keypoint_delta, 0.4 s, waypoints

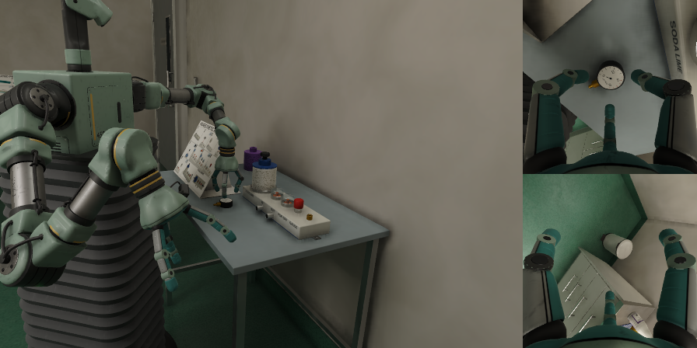R -115 357 601, 52 85 -11, 57 -44 -70, 142, tips 0 -82 147, 71 41 147, -71 41 147. L -119 483 1334, -1 100 2, 88 0 47, 70, tips 0 43 146, 36 -21 146, -38 -22 146. Base. Camera 547, 1 29 96, 100 -5 0

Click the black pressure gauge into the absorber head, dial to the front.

R500500500t500500500i500500500m500500500 L500546502505501499498501493t500500500i500500500m501500500 B500500500
